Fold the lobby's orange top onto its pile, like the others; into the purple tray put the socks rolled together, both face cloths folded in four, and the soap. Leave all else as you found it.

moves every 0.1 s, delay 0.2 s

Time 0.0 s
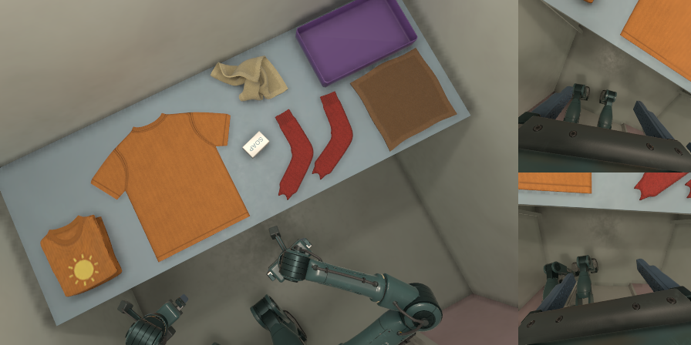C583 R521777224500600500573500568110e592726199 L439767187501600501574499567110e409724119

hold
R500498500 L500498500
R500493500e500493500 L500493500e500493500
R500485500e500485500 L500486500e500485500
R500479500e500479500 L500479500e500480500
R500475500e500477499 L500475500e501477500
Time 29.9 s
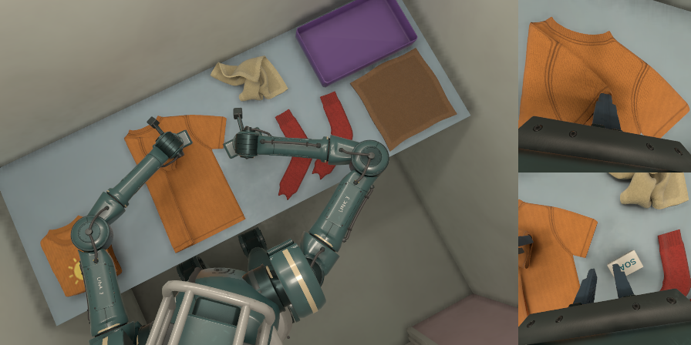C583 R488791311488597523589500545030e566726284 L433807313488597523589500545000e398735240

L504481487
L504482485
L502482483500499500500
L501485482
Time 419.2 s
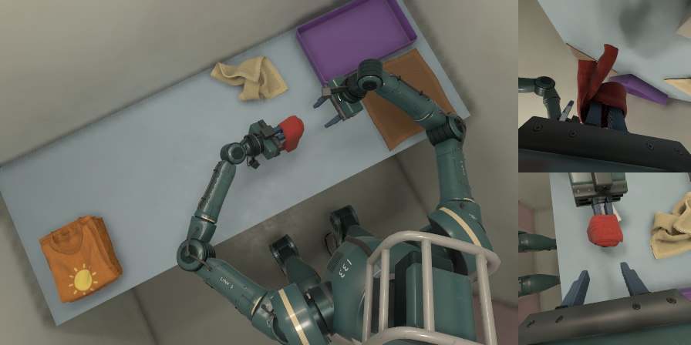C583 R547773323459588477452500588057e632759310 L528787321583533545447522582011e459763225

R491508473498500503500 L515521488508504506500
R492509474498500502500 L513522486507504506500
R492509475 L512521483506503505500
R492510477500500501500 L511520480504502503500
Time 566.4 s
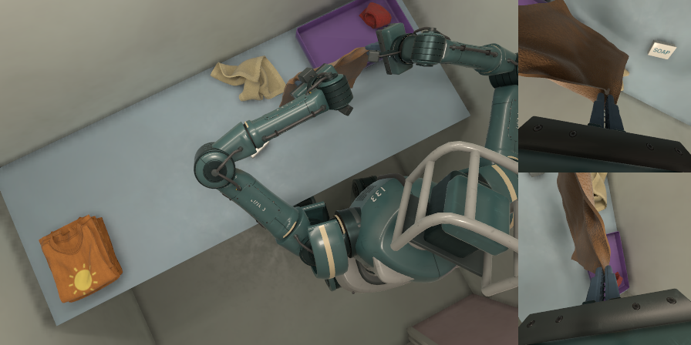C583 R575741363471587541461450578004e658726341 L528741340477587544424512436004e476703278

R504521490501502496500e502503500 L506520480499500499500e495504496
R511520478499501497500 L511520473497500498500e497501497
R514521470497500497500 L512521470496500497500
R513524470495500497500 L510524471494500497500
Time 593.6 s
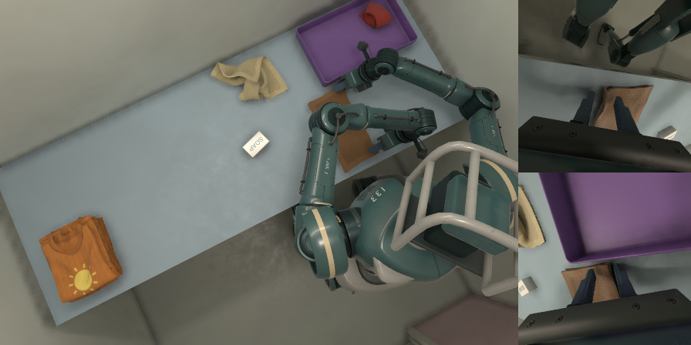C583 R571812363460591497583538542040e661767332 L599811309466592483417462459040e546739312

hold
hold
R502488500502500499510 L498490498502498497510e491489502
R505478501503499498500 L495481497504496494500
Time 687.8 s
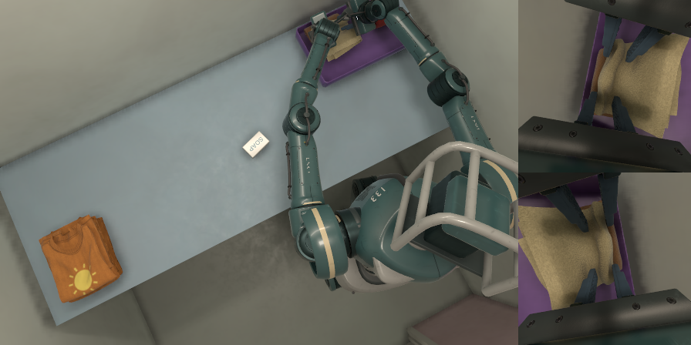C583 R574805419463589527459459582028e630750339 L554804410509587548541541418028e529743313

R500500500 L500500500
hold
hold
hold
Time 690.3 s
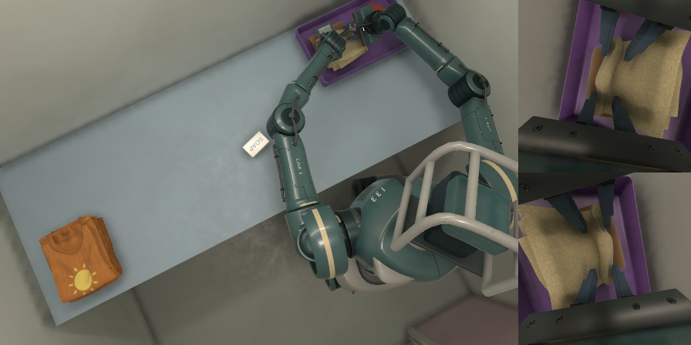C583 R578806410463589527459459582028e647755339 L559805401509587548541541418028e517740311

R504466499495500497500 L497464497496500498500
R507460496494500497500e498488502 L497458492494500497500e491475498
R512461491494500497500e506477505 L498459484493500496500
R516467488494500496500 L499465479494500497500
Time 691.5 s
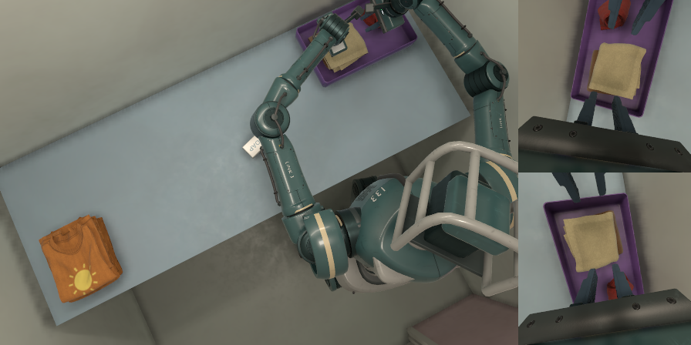C583 R586780404471595513457474586029e652742342 L557779390515592535543526414028e507724308

B497513502
B495521503
B494526504
B493529504
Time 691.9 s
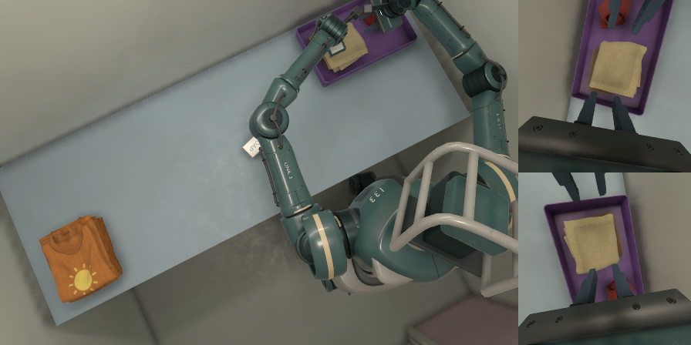C583 R583781402470595513457474586029e647742340 L553779388514592535544526414028e502724306

B493528504
B494524503
B496517502
B498508501
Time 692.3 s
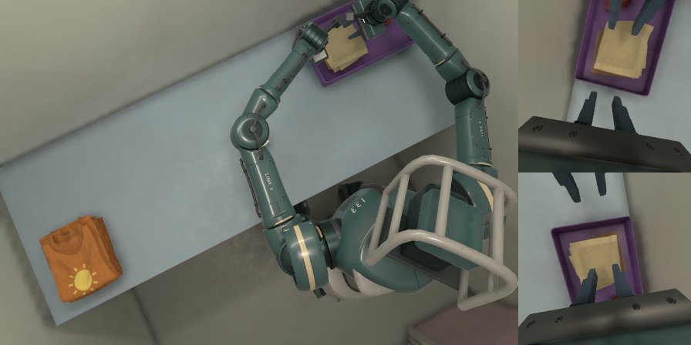C583 R569780396470595513455474586029e635742334 L540779382514592536545526415028e491724299

hold
hold
R497499493499503500540 L494497491499498500540 B500500500
R492498484499507500540 L485493481498495499540
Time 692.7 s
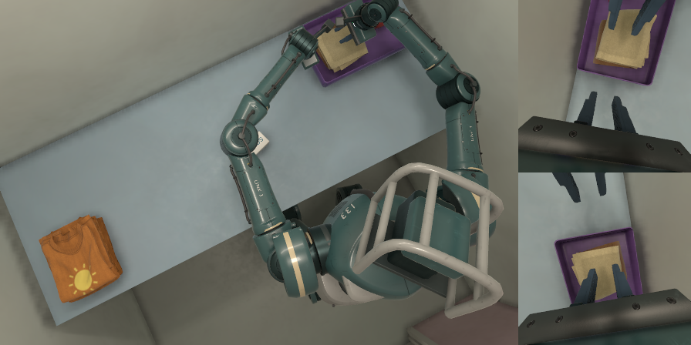C583 R566781394470595513455474586029e633742333 L537779380514592536545526415028e489724297

R488496475499510500540 L476490471497492499540
R487496471498512500540 L472489464497491499540
R485497469497513500540 L470488462496491498540e463487474
R483498469497514500540 L469488461496490498540e466487472
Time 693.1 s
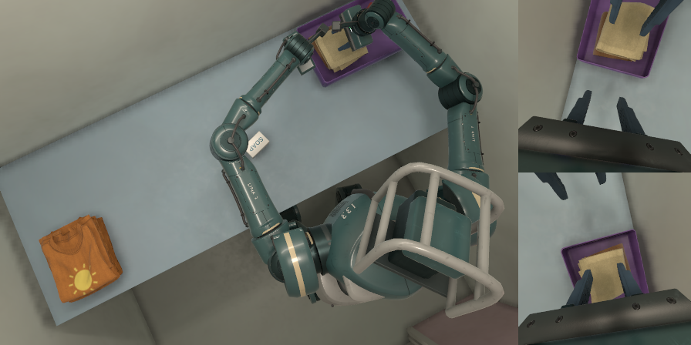C583 R562779387472595515465476591054e635743333 L530776371512593534552523418056e476720290

R482499470498514500540 L469490461496490499540e468491471
R482499470497513500532 L469492462495490499532e470492469
R481499471497513501500 L468492462495490498500
R481501471496513501500 L467494462495490498500
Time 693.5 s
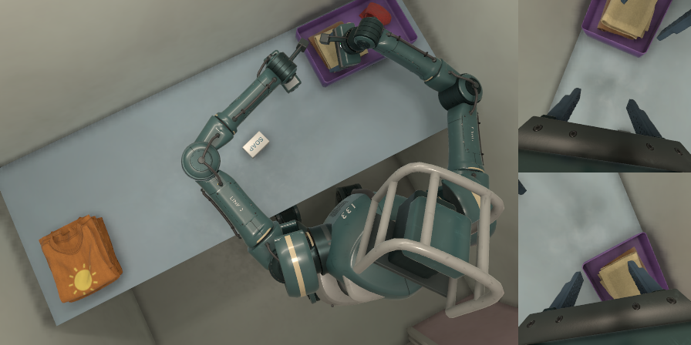C583 R555779373475595517484479597090e633744333 L516771354509595531564518425092e462715278

R479501472496513502500 L467495463496489498500
R478502473495513503500 L467496464496489498500
R478503472495513503500 L466496464496489498500
R478504473495513502500e483502499 L466497464495488499500e482502462
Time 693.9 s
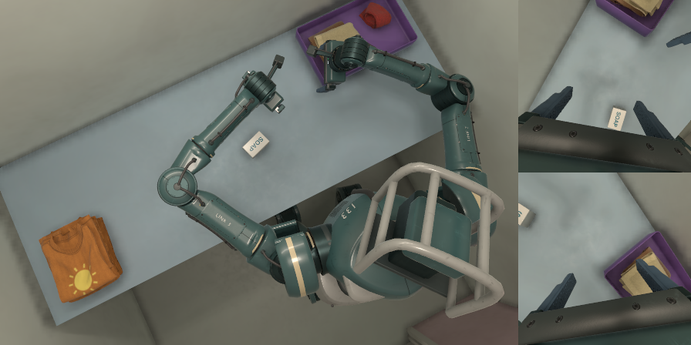C583 R546779361477596517504484599109e627746333 L502768338508596527576512436110e450716262

R477505473495513502500 L465498464495488499500e484503461
R476505474495512503500 L465497465496488498500e486507460
R476506474496512503500 L465498465496488498500e488509459
R476507473496513502500 L466499464496488498500
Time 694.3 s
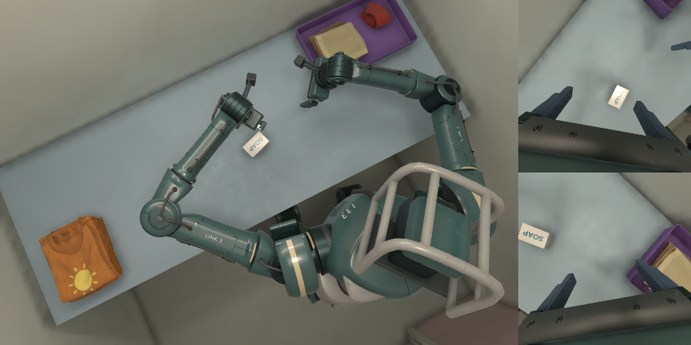C583 R536781349476596514524491597109e619747332 L487767323506597522586506450110e443718244

R476507473495513502500 L466499464496489498500
R476508474496512503500 L466499464496489498500
R476509474498511503500 L467500464497489499500
R476510474500511502500 L468500464499489500500
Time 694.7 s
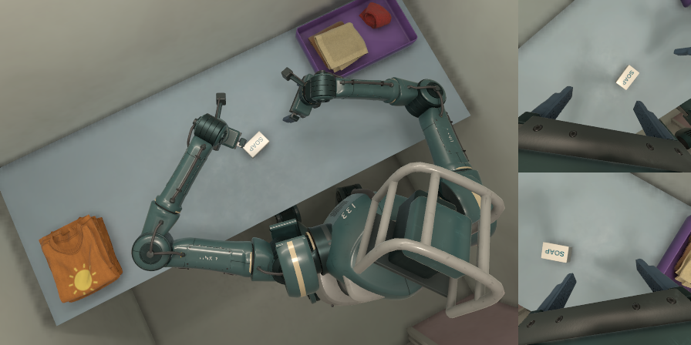C583 R525784338476596513542498591109e610750330 L472766307506598518594501465110e439724226

R476511474501510502500 L468499463499489501500
R476513474501510502500 L467500463499489500500
R476516474500510502500 L468500464500489500500
R475517475501510502500 L469500464500490500500
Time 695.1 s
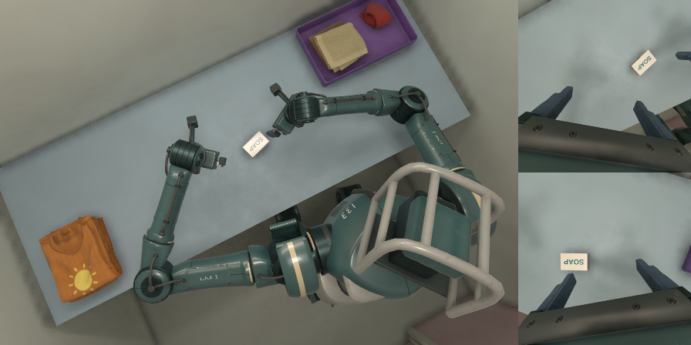C583 R515789327475595517556500583109e599754326 L457766291503598517598500482110e441731208

R477517477501509502500 L471500466499491501500e511519471
R480515480501508502500e479504487 L474500469499491500500e511518476
R484512484500506501500 L481500476500493500500
R489508488500504501500 L486500483500495500500
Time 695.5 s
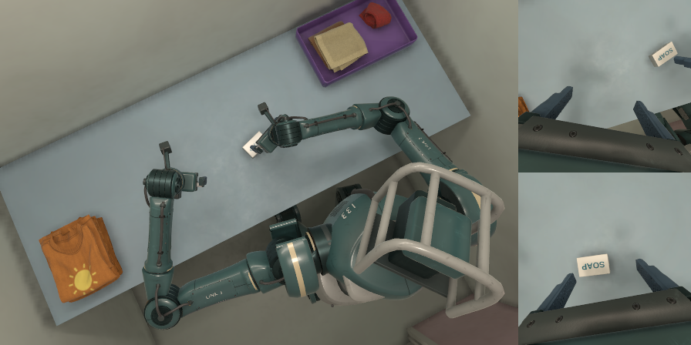C583 R504796317476594522568500574109e588757319 L444766276501598517600500497110e446739194

R495505494 L493500491
hold
R500500500
hold
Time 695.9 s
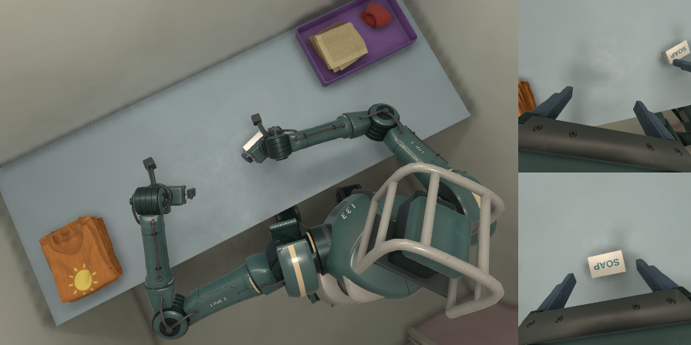C583 R500800312476594524571500570109e585758317 L439766269500598518600499503110e448742191

R500501500
R499506501
R499512502
R498517502
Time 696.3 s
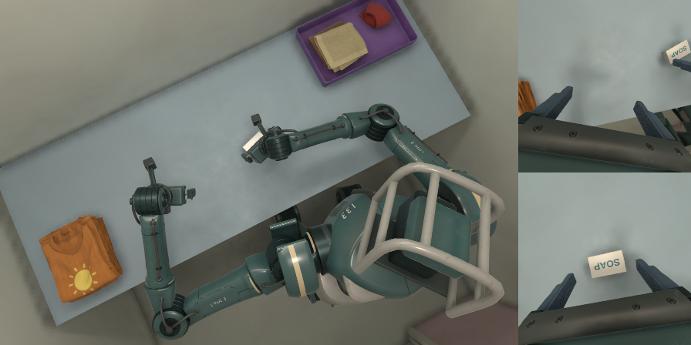C583 R500801313476594524571500570109e585758317 L439766269500598518600500503110e447741191

R498521502
R498522502
R498520501
R499515501
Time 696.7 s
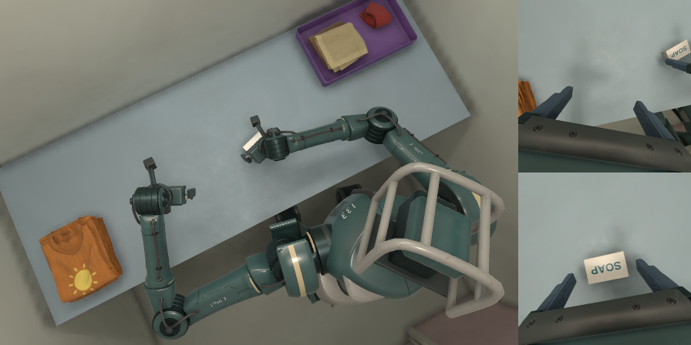C583 R500809314476594524571500570109e585762315 L439766269500598517600500503110e447741191

R499510501
R500505501
R500502500
hold
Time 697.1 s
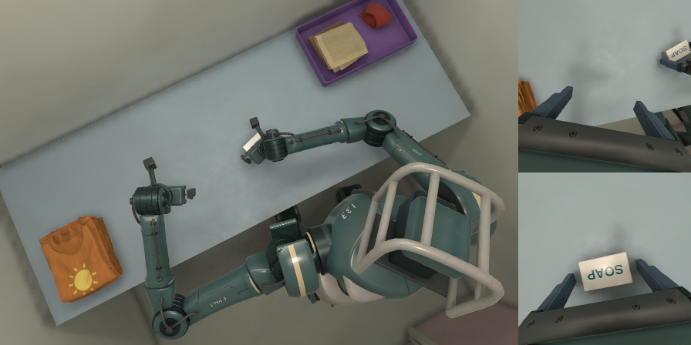C583 R499814314476594524571500570109e586764314 L439766269500598517600500503110e447741191

hold
R500500500501500500497
hold
R499499500500500500497
hold
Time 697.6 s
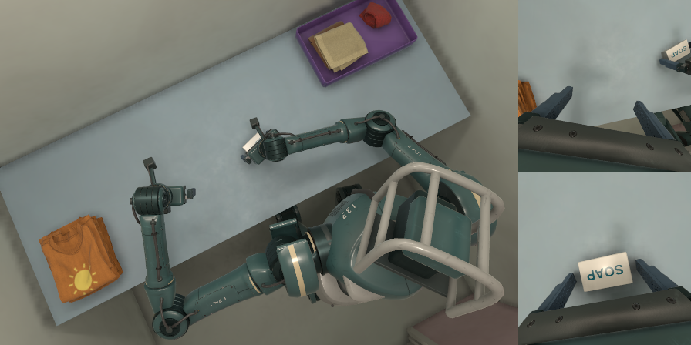C583 R499814314476594525571500570106e586764314 L439766269500598517600500503110e447741191

R500500500500500500497
hold
R500500500500500500497
R500500500
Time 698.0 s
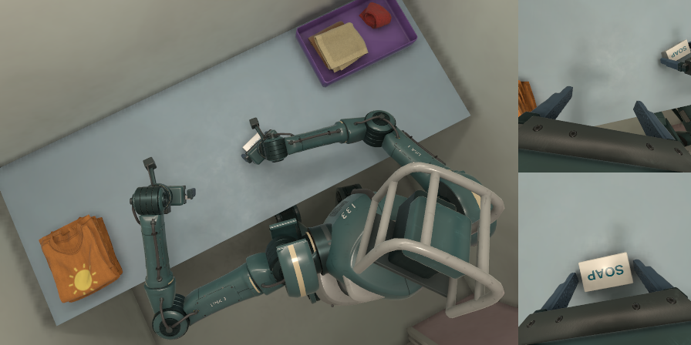C583 R499814314476594525571500570100e585764314 L439766269500598518600500503110e447741191

R500500500500500500497
hold
R500500500500500500497
hold
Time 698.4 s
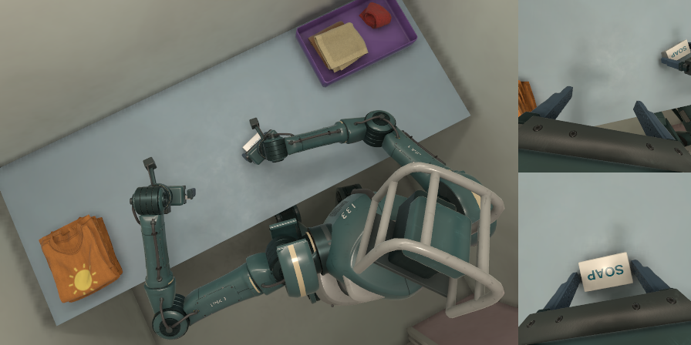C583 R499814314476594525571500570094e585764314 L439766269500598518600500503110e447741191

R500500500500500500497
hold
R500500500500500500497
hold
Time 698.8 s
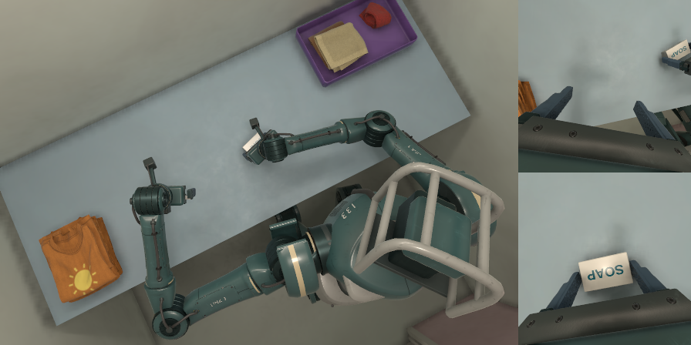C583 R499814314476594525571500570088e585764314 L439766269500598518600500503110e447741191

R500500500500500500497
hold
R500500500500500500497
hold
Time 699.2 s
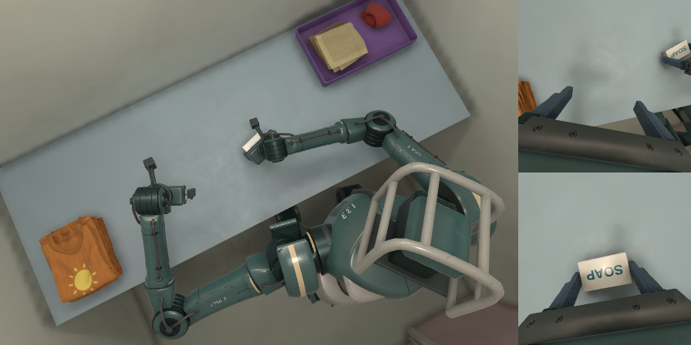C583 R499814314476594525571500570080e585764314 L439766269500598517600500503110e447741191

R500500500500500500497
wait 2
R502489501
R504478503
R508469505 L500500500
R512466507e509484513
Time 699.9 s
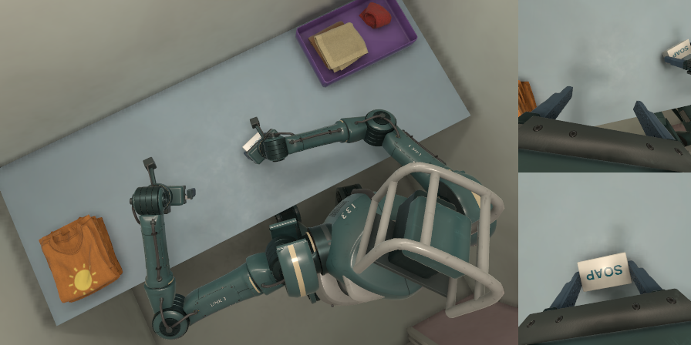C583 R500809314476594525571500570080e586762315 L439766269500598517600500503110e447741191

R516471510500501500500e513486514
R519480513500502500500e516492513
R524485517500502500500e522495514
R528486521500503500500
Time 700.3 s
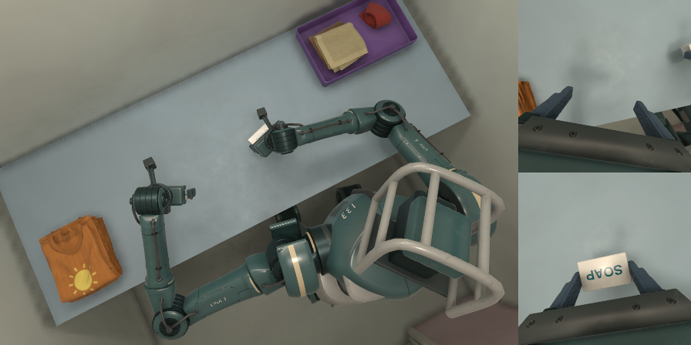C583 R507798318476594525572500569080e591757321 L439766269500598517600500503110e447741191

R532488524500503500500
R535490525500503500500
R537491527
R538492528500502499500
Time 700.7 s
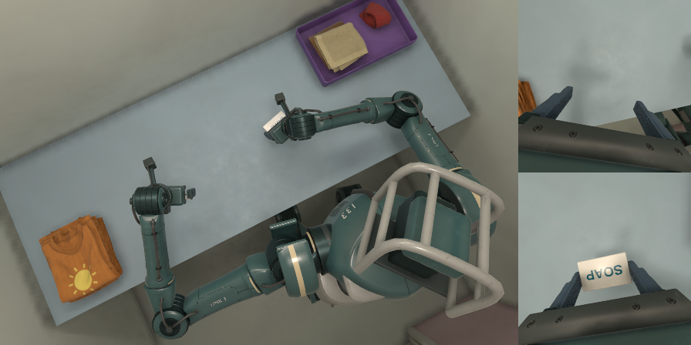C583 R520792328477594526575500566080e604756327 L439766269500598518600500503110e447741191

R538494528500503499500
R537496528500503500500e537496506
R535498527500503500500e536495504
R533498526500503500500
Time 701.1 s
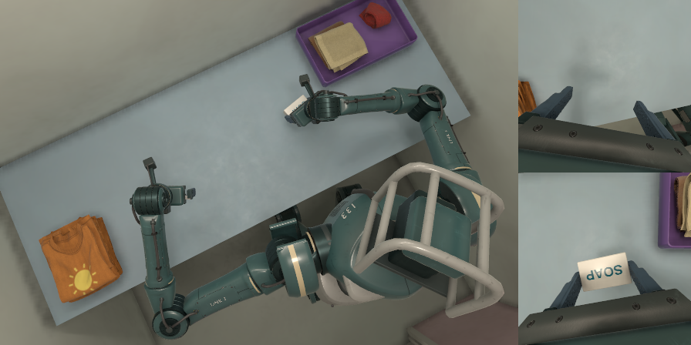C583 R537789340478594526577500564080e621755330 L439766269500598518600500503110e447741191

R532499525500503500500
R533499526500503499500
R533499526500503499500
R533499526500503500500
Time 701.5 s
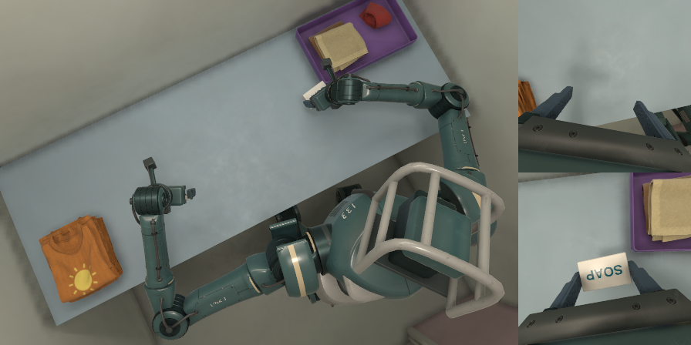C583 R551789351479594527580500560080e635754330 L439766269500598518600500503110e447741191

R533499527500503500500
R532499527500503500500
R532500527500504500500
R532500527501504499500
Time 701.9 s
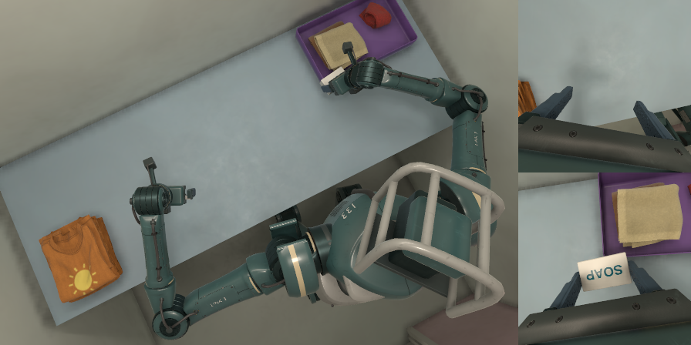C583 R566788362480594528582501557080e647753328 L439766269500598518600500503110e447741191

R532500527501503499500e520493495
R531499527500503500500
R531499527500503500500
R531500527500503500500
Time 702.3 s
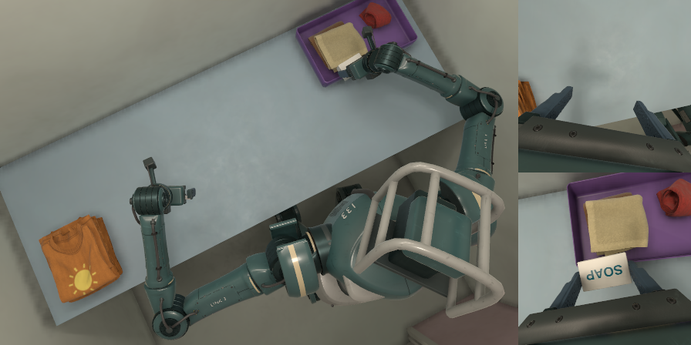C583 R580788374482594529585500552080e655751326 L439766269500598518600500503110e447741191

R531500527500503500500
R530500527500503500500
R529502527
R528505527500502499500
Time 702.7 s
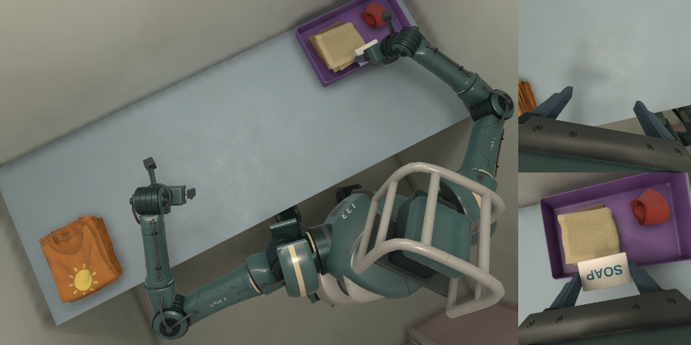C583 R593788386483594529587501549080e660750324 L439766269500598518600500503110e447741191

R528511527
R526514527501502500500
R524516525
R521515523500501500500
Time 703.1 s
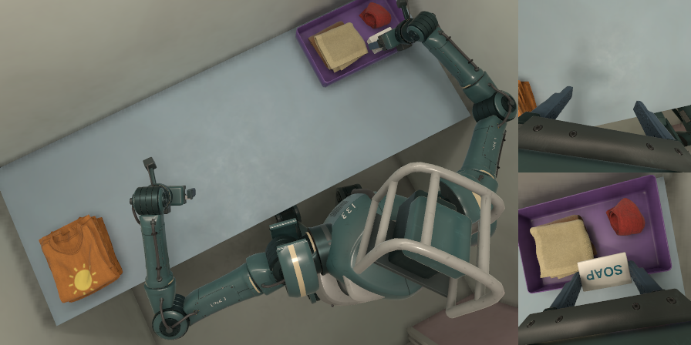C583 R606792397484594530589500546080e661751324 L439766269500598518600500503110e447741191

R516513518500501500500
R511509512
R506504506
hold
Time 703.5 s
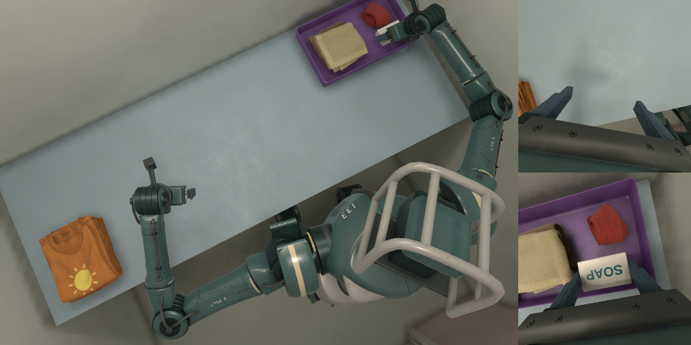C583 R613798405484594530589501545080e659752324 L439766269500598517600500503110e447741191

hold
hold
R500505499
R500510499
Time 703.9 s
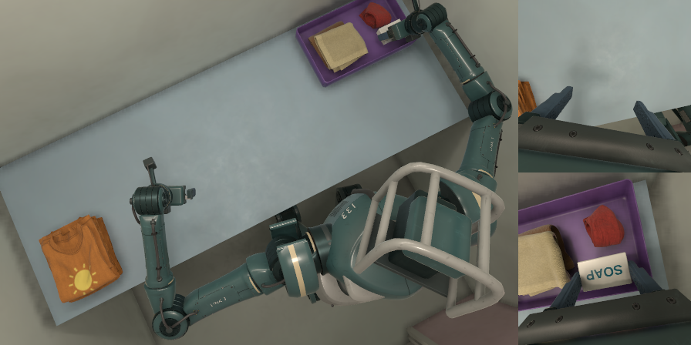C583 R613798406484594531589500545080e659752324 L439766269500598517600500503110e447741191

R500516500
R499519500e499504500
R500520499
R501516500
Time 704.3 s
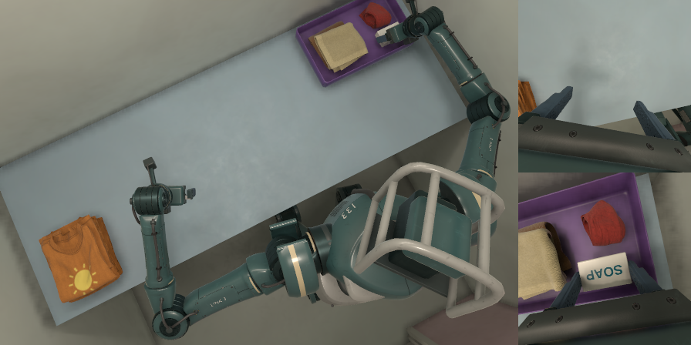C583 R613804406484594530589500545080e659754324 L439766269500598517600500503110e447741191

R500513499
R499509499500500499500
R500504500
hold
